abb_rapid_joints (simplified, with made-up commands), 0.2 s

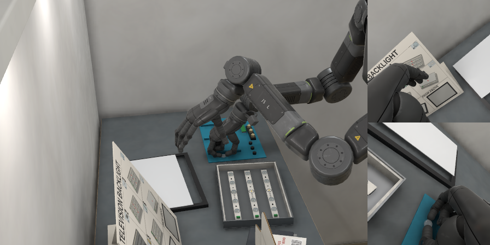R joints 8 29 -17 99 18 -63 21, 456 -273 800, -3 0 -100, 100 1 -3, 3, tips 18 34 106, 18 58 108, 7 44 70, -9 40 62, -21 39 56. L joints 58 15 -47 94 26 -97 47, 554 64 1053, 0 0 -100, -100 0 0, 96, tips 15 12 123, 21 -106 124, 4 -106 125, -13 -107 122, -28 -104 102. Torso joints 383. Base. Camera 685 1439 1827, -5 -89 -46, -99 9 -5
T_ROB_R: MoveAbsJ [7.5,29.0,-16.7,98.9,18.1,-63.2,20.6], v10, fine, tool0;
T_ROB_R: g_MoveTo 2.6;
T_ROB_R: Set_thumb [17.6,33.5,106.2];
T_ROB_R: Set_index [18.3,58.3,107.7];
T_ROB_R: Set_middle [6.7,43.9,69.6];
T_ROB_R: Set_ring [-9.4,40.2,61.8];
T_ROB_R: Set_little [-21.2,39.2,56.0];
T_ROB_L: MoveAbsJ [58.0,15.1,-47.3,93.5,25.5,-97.0,46.8], v10, fine, tool0;
T_ROB_L: g_MoveTo 96.0;
T_ROB_L: Set_thumb [15.1,12.0,123.1];
T_ROB_L: Set_index [21.1,-105.6,124.2];
T_ROB_L: Set_middle [4.0,-106.2,125.3];
T_ROB_L: Set_ring [-12.5,-106.9,121.5];
T_ROB_L: Set_little [-28.1,-104.4,102.2];
Set_torso [383.0];
Set_base [0.0,0.0,0.0];

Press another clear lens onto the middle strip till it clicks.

T_ROB_R: MoveAbsJ [7.7,29.4,-16.4,100.3,18.5,-64.7,20.8], v40, fine, tool0;
T_ROB_R: g_MoveTo 0.1;
T_ROB_R: Set_thumb [17.7,39.0,103.7];
T_ROB_R: Set_index [19.3,51.8,105.1];
T_ROB_R: Set_middle [6.7,43.9,66.6];
T_ROB_R: Set_ring [-10.0,40.2,59.2];
T_ROB_R: Set_little [-20.7,40.1,54.7];
T_ROB_L: MoveAbsJ [58.0,15.1,-47.3,93.6,25.5,-97.0,46.8], v10, fine, tool0;
